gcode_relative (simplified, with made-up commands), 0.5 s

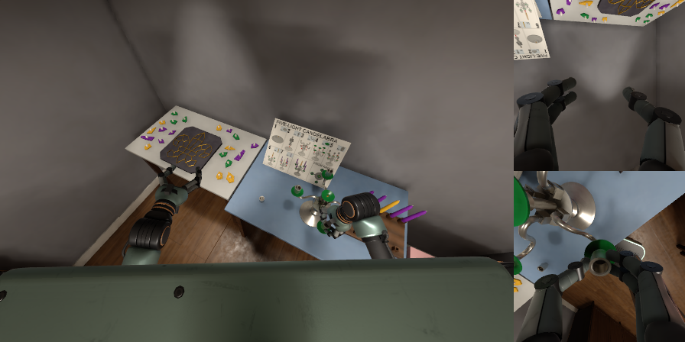R 298 -280 998, 6 4 -100, -91 -40 -7, 19, tips 0 -19 145, 12 17 146, -12 18 146. L 451 243 1176, 96 -8 -25, 13 98 17, 68, tips 0 43 146, 12 -41 147, -12 -42 147. Base. Camera 120 -2 1683, 54 -1 -84, -2 -100 0

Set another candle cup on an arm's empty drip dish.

T1 G91 G1 X-1.0 Y0.3 Z-0.2 A-0.6 B-0.5 C11.7 S28.9
T1 M100 (thumb) 0.0 -10.4 2.4
T1 M100 (index) 0.0 7.5 1.1
T1 M100 (middle) 0.0 9.5 1.1
T2 G91 G1 X0.0 Y0.0 Z0.0 A0.0 B0.0 C0.0 S67.8
